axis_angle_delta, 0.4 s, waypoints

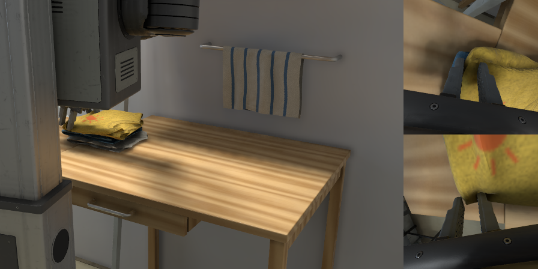R 507 207 67, 17 31 -93, -14 -93 -34, 21. L 670 193 68, 16 -27 -95, -15 -96 25, 21. Base. Camera -861 -533 524, 93 21 -31, 23 -97 3

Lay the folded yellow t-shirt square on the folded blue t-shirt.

right position: 0.3 1.4 0.2; rotation: 0.99 -0.11 0.00 2.6
left position: 0.3 1.4 0.2; rotation: 1.00 -0.09 0.00 1.0
base: 0.0 0.0 0.0
